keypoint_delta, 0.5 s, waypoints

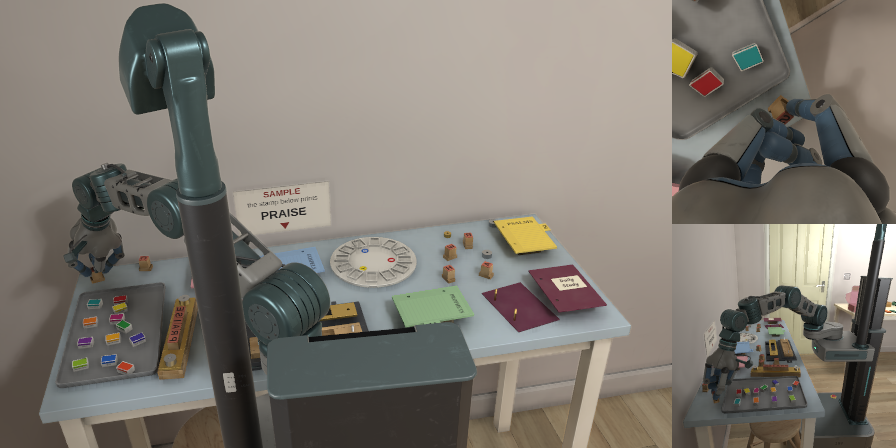R -597 860 1259, -29 93 23, -43 -34 83, 0, tips 0 22 129, 18 0 159, 0 -17 95, -20 0 159. Base. Camera 920, -2 52 86, 100 4 0

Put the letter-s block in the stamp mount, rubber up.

R605465469496502482483499483t500504496i495500498m500497500r504500498
